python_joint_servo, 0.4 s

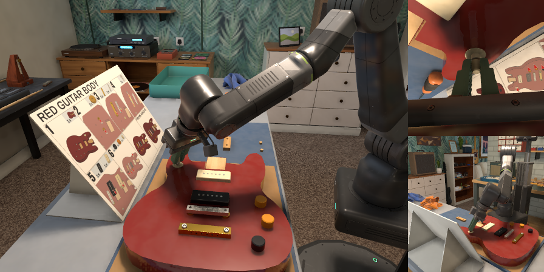R joints -41 41 75 -30 57 -96, 610 283 80, 41 -20 -89, 46 89 1, 11. Torso joints 337. Camera 307 824 471, 34 -82 -47, -92 -39 0
arm.servo_j([-0.720, 0.720, 1.309, -0.529, 0.990, -1.677])
arm.gripper.move(0.011)
torso.move(0.337)

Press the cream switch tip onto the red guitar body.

arm.servo_j([-0.720, 0.735, 1.319, -0.544, 0.976, -1.663])
arm.gripper.move(0.000)
